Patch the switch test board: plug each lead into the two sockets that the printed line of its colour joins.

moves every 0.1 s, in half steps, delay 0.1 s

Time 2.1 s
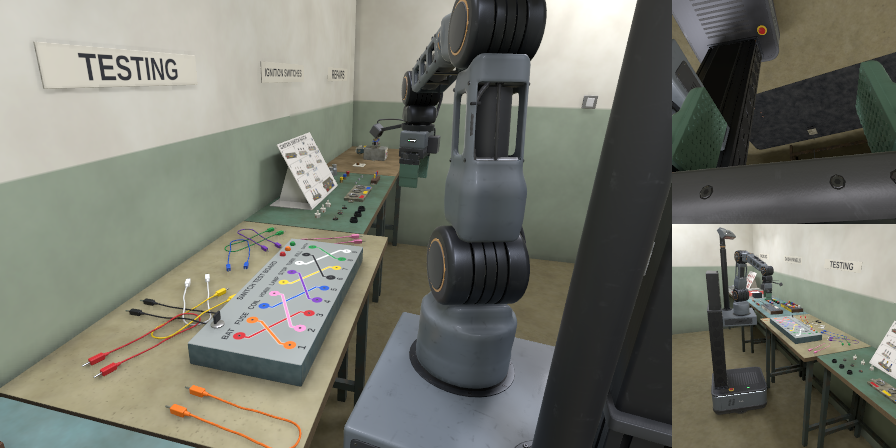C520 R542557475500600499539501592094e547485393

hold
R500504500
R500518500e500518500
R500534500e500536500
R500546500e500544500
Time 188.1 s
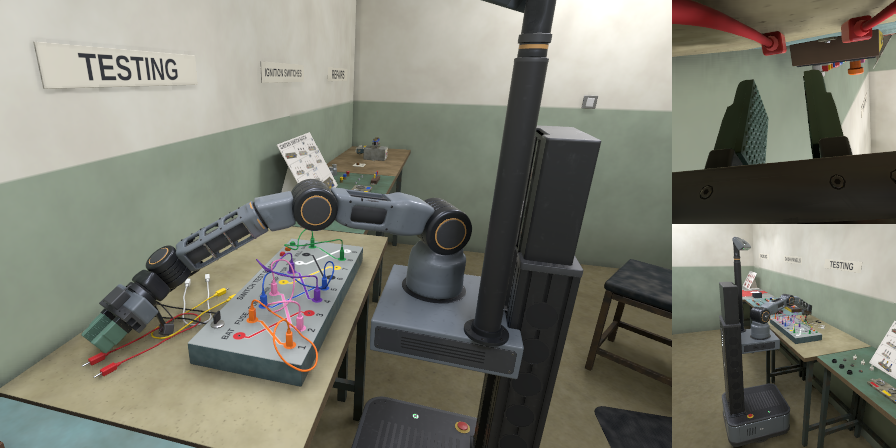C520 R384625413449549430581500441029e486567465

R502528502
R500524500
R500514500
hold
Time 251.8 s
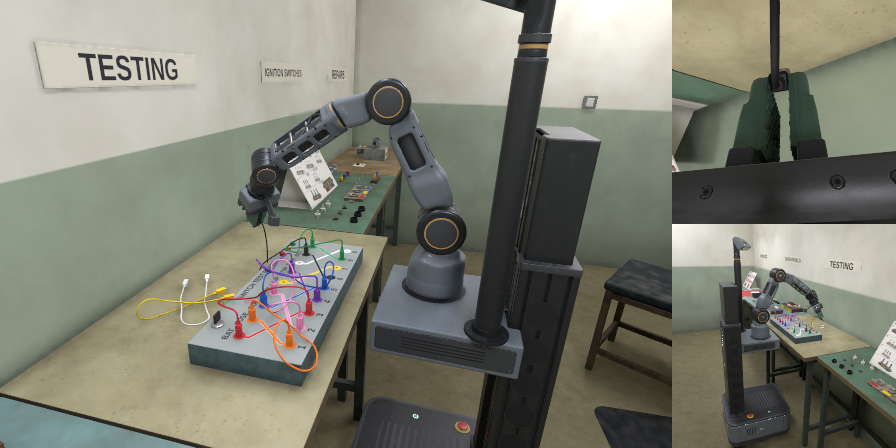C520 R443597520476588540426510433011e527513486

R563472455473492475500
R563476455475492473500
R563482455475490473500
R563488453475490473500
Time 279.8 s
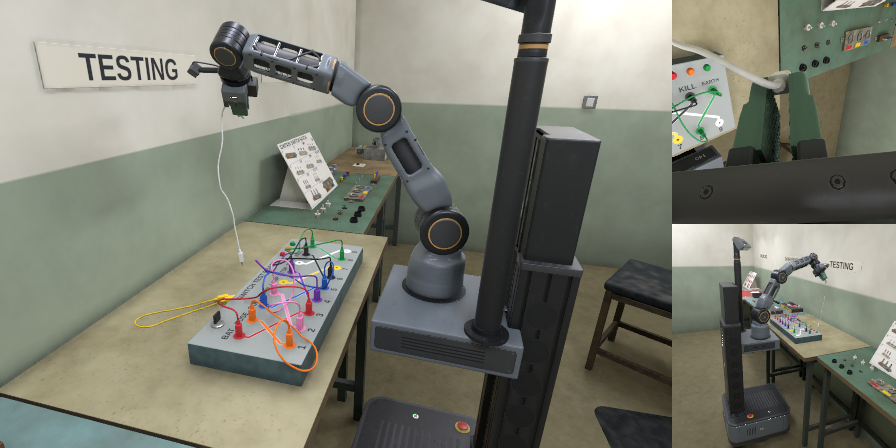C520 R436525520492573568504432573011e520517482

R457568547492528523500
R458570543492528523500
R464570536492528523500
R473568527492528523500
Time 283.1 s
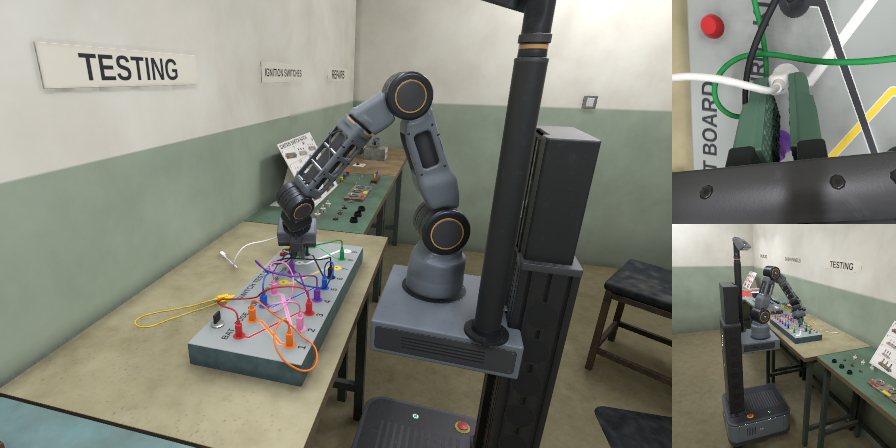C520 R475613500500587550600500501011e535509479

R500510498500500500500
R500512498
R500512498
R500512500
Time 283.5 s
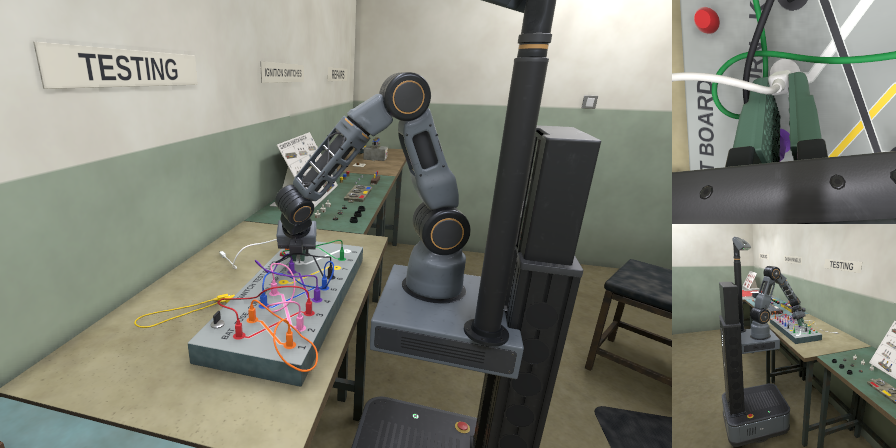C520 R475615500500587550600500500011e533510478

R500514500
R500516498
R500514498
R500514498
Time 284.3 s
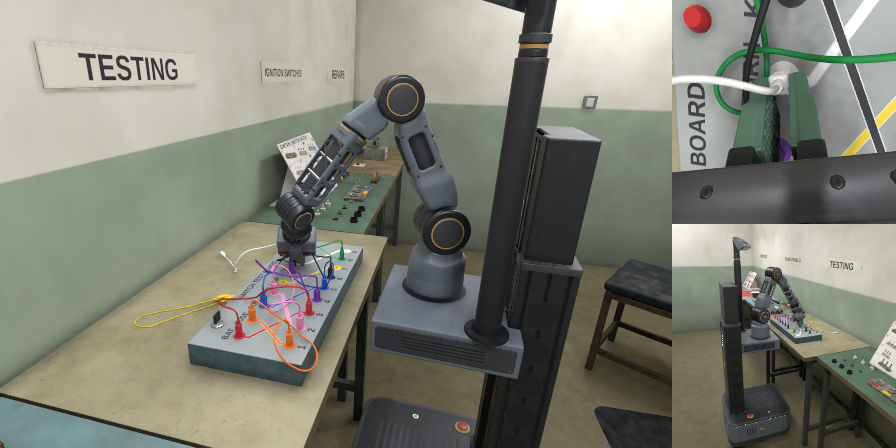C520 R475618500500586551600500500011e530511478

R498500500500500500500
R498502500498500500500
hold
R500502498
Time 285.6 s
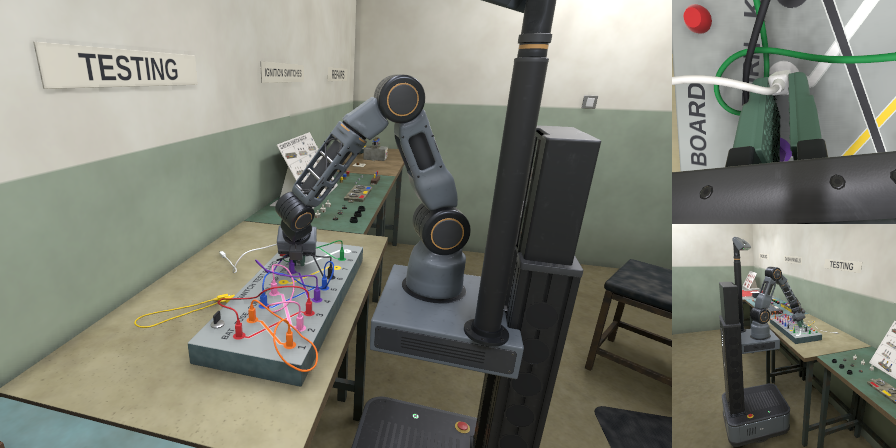C520 R475618500500586551600501500011e531511478

hold
hold
hold
hold
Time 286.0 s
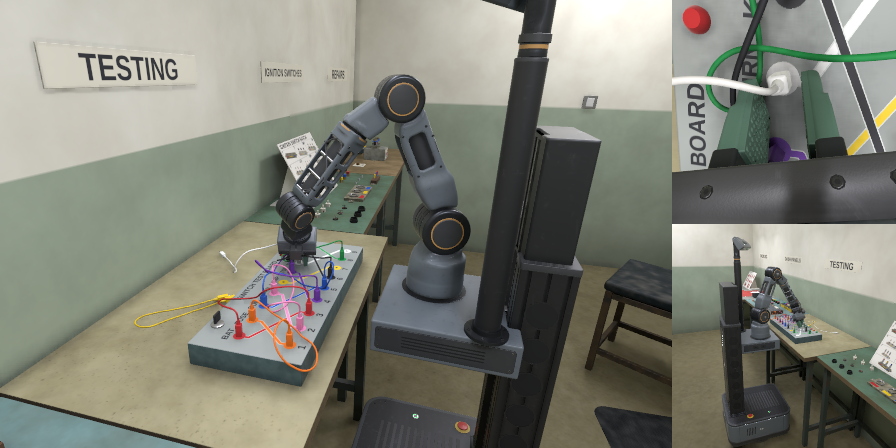C520 R475618500500586551600501500029e531511478

R497484494498498500500
R499454488
R500424484498500498500
R500406480
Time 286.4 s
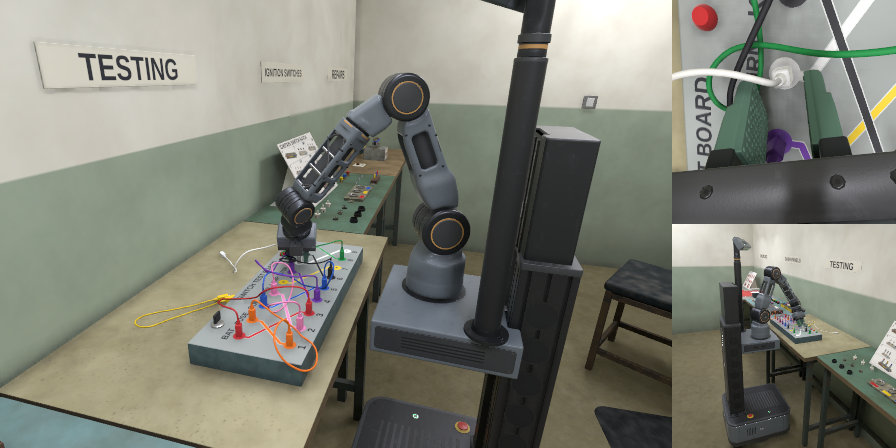C520 R475614499499587550600501501029e535509478

R498394478500498500500
R502392480
R497410488502490496500
R490444499505478489500
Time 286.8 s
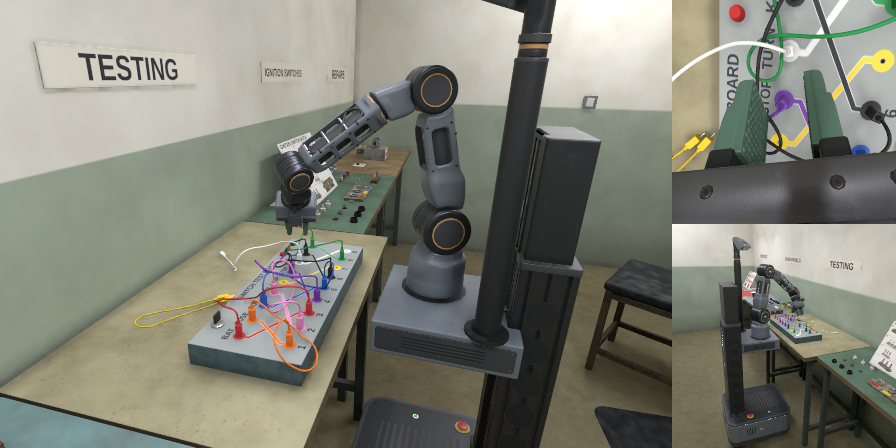C520 R475592495499587549600500501029e549506478

R485472510506470485500
R483492514506468485500
R484502516508466485500
R482506518508466485500
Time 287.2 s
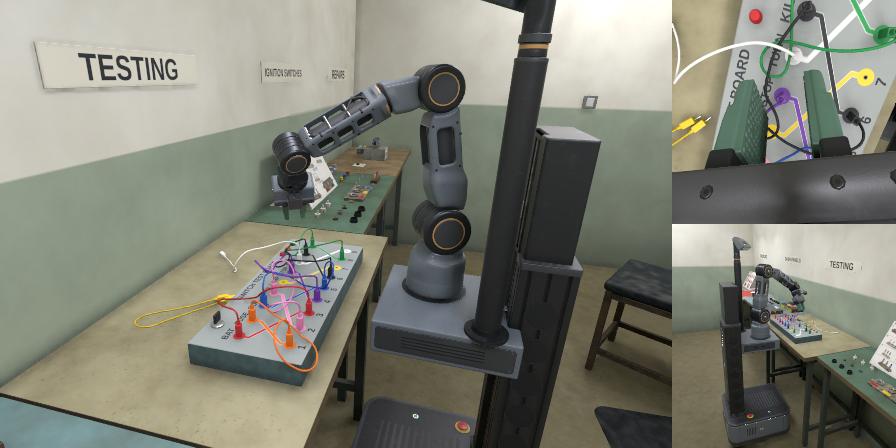C520 R471584496496585553596489525029e550506479

R484508518506468483500
R484510518508468483500
R482510518508468485500
R484508518508468485500
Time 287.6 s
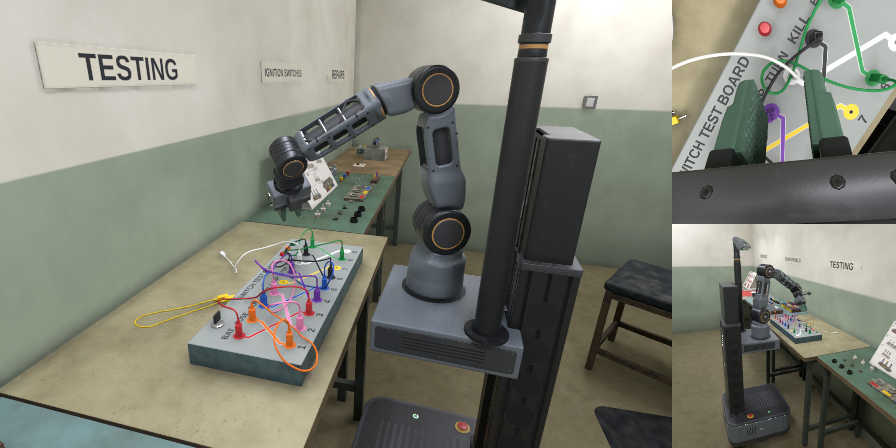C520 R468586500493582556585476547029e547506479

R484508518508468483500
R482508518508468483500
R480508518510468485500
R482508518510470483500
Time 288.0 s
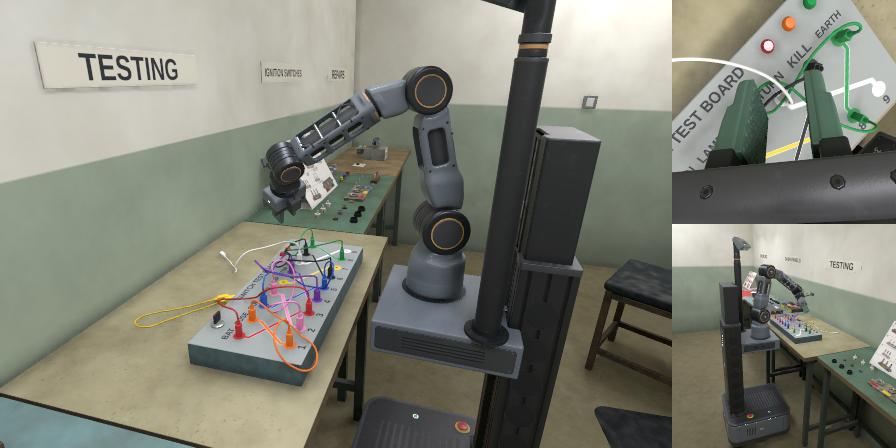C520 R464587504489580559570464562029e544507479

R482508518510470483500
R480506518510468483500
R482506520510470483500
R482508520510470483500
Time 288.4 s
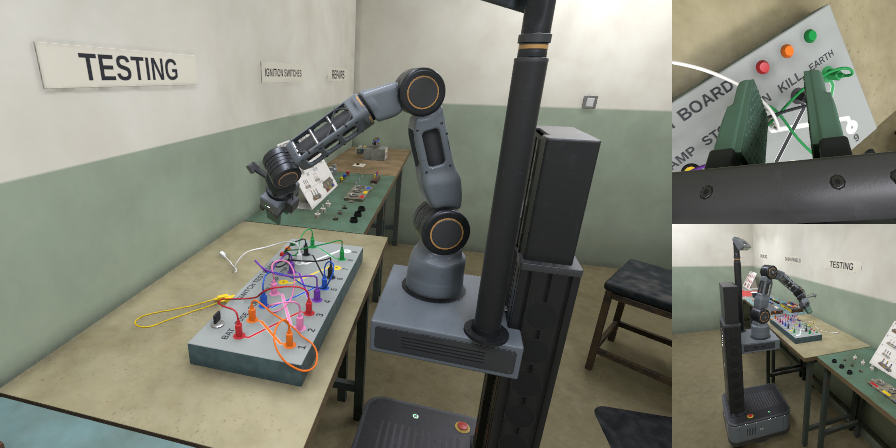C520 R459589508485577562545450574029e540508479

R480508520512470481500
R480506518512470481500
R480506518512470483500
R480504518512472483500
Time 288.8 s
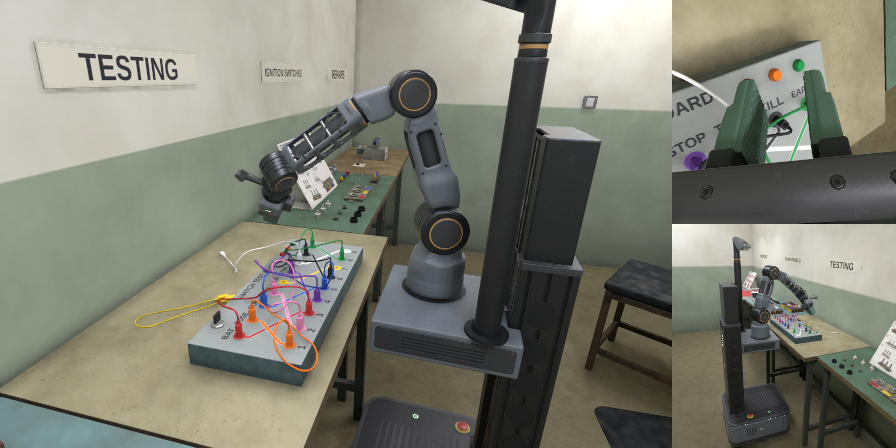C520 R456591512482575564522440577029e537508480

R478506519512472481500
R476508519514470480500
R478508520514472480500
R478508520514472480500
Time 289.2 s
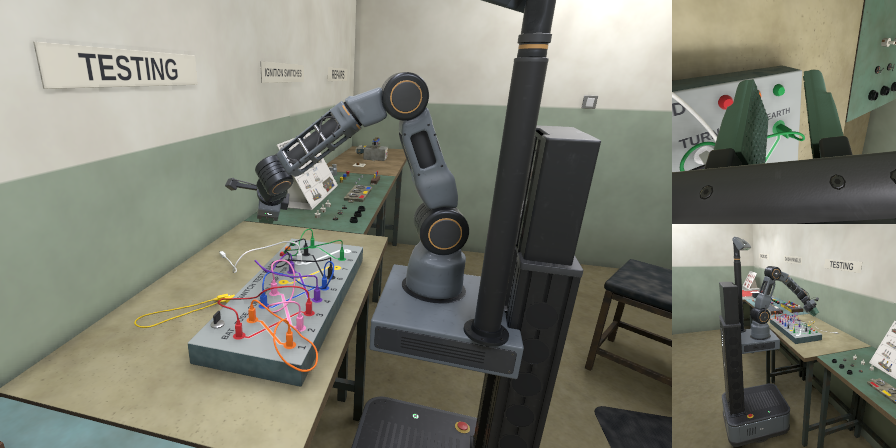C520 R451592516477571566496431572029e533510481

R478510519514472480500
R478512517514472480500
R476512517514474480500
R476512519514474480500
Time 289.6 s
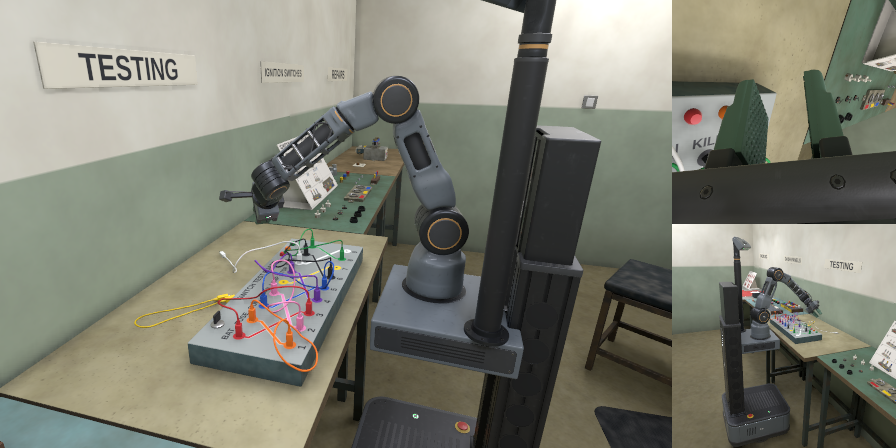C520 R445595521473568569467427559029e528512482

R476512519514472480500
R476512517516472480500
R473512515516474480500
R474512517516474480500
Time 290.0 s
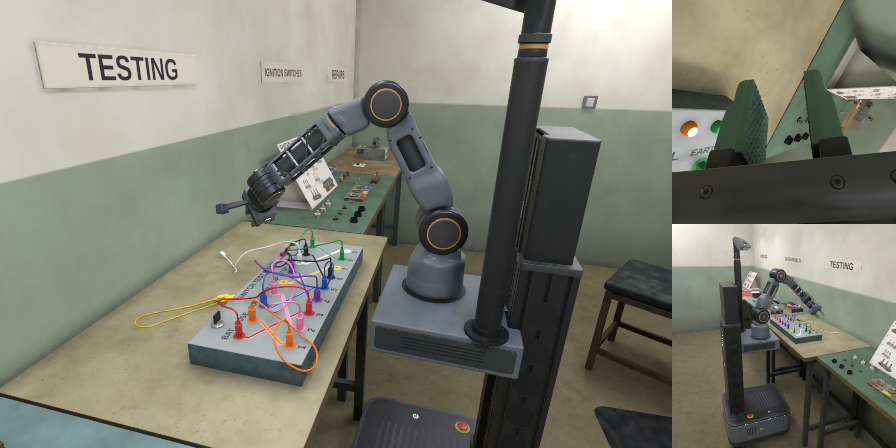C520 R440598524469564570445428542029e523515484

R476512517516474480500
R475510515516474478500
R473512515518476478500
R473512515518476480500
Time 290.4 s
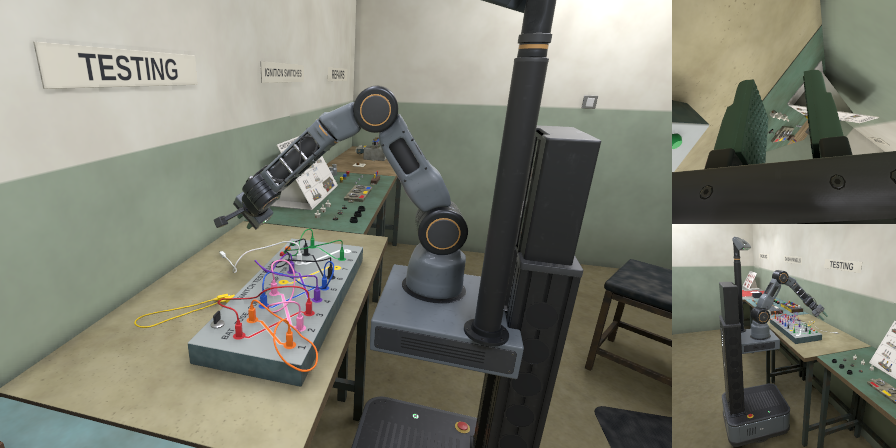C520 R434600528465561571428434521029e518518485

R473514515516474480500
R473514515518474478500
R473516513518476478500
R473518513518476480500
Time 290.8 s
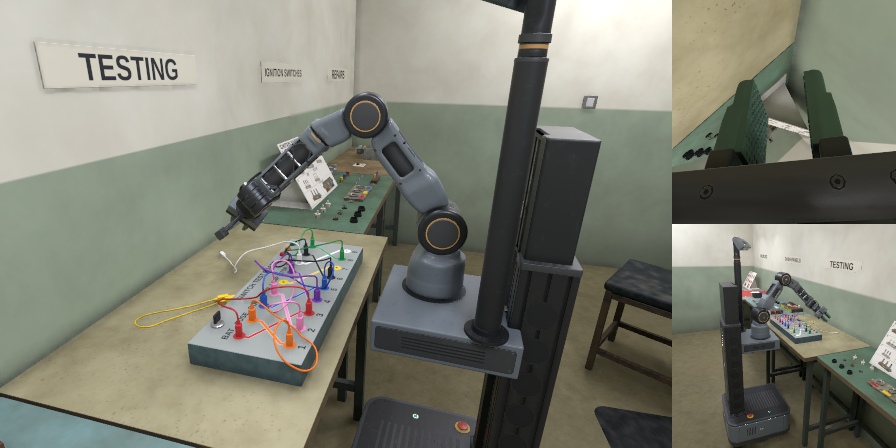C520 R429603531461558572417444500029e514521486

R475520513518476480500
R473522513520476478500
R473524511520478478500
R473524511518478480500
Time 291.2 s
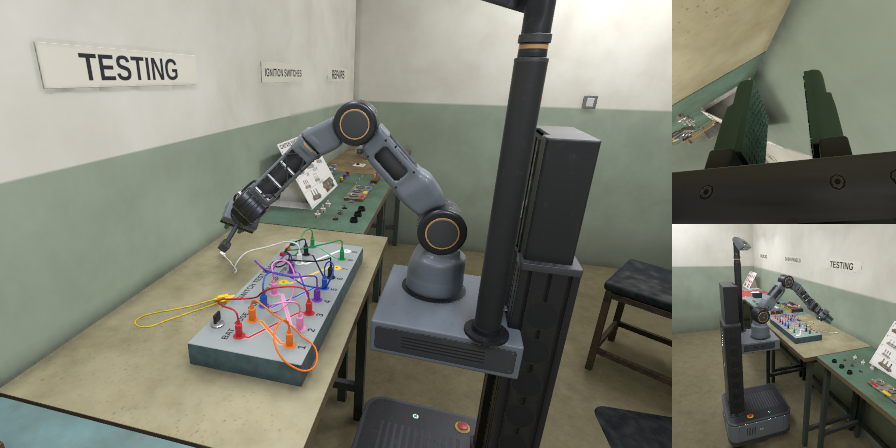C520 R423608534457555572411460477029e509525488

R475526511518478480500
R473528511520478478500
R473532511520478478500
R473536511520478478500
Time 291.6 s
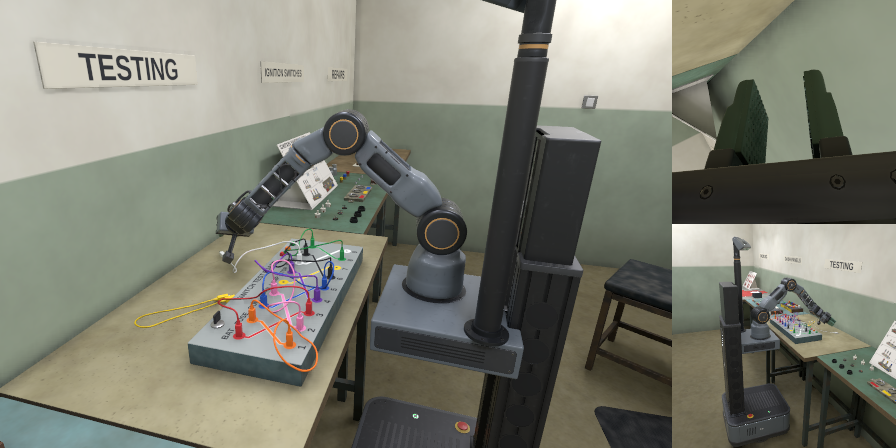C520 R417614536454552572412480458029e503531490

R477538509518480482500
R483542506515486486500
R490532503507492491500
R496516500
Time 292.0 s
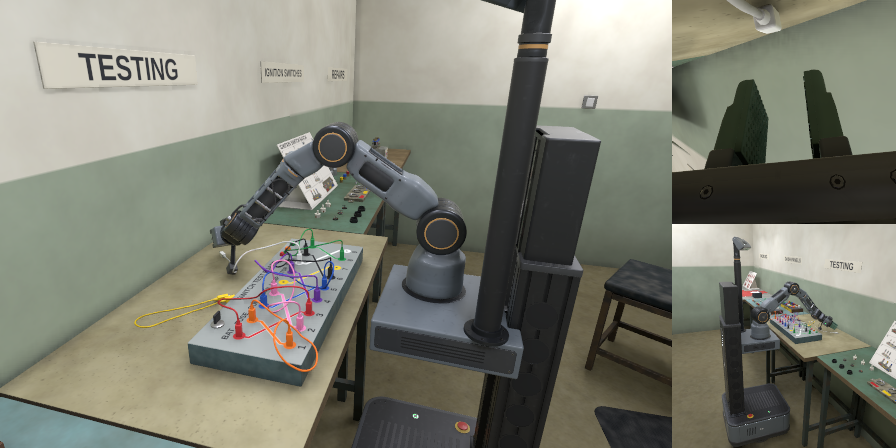C520 R412623538451549572418500443029e497540492

hold
R500500500500500502500
R500500500
hold
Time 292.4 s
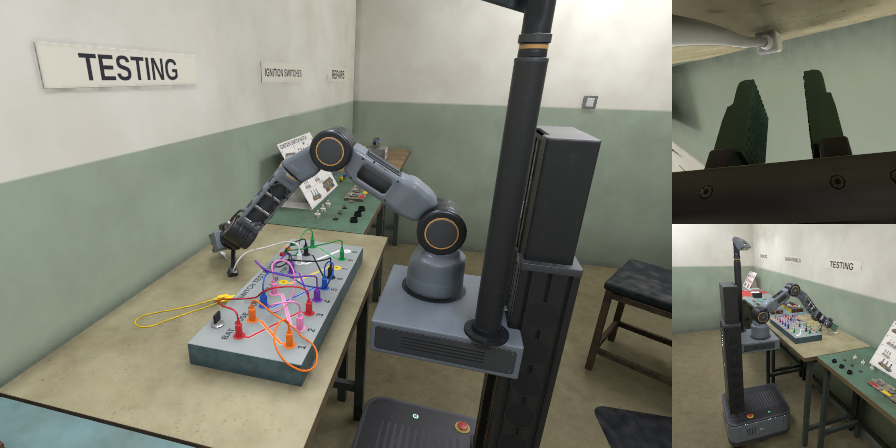C520 R411624538450549572418500443029e496540492

R502504500500498498500
R506516499498496498500
R506526501498496498500
R504528502
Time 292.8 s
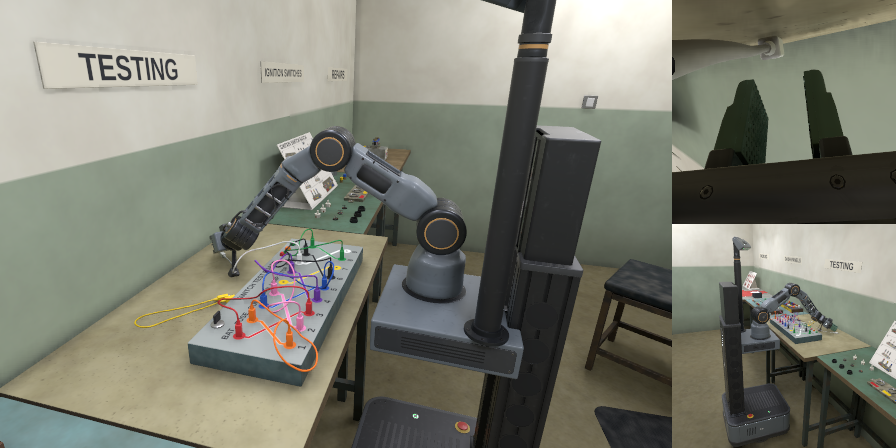C520 R412627538449550570419500441029e496541492

R500522500
hold
hold
R500500500500500500471
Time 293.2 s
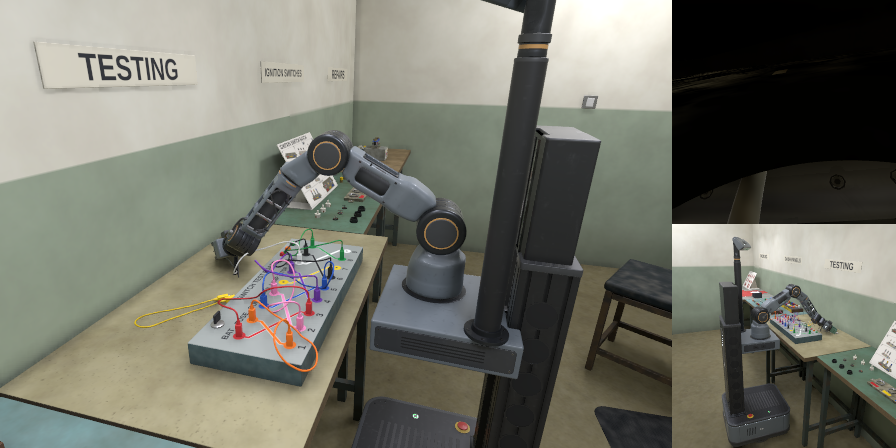C520 R412630538449550570419500441029e495543493

R500500500
hold
hold
hold
hold
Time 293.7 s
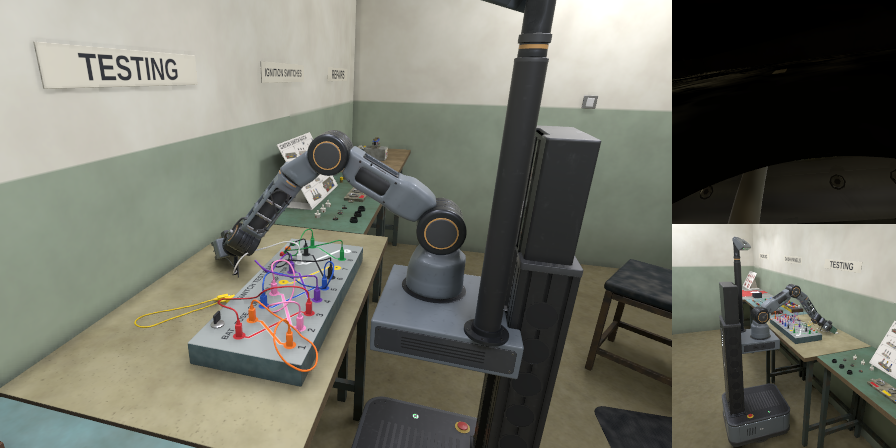C520 R412630538449550570419500441012e495543493

hold
hold
R502494500
R508470499496500500500
R518442500492502499500
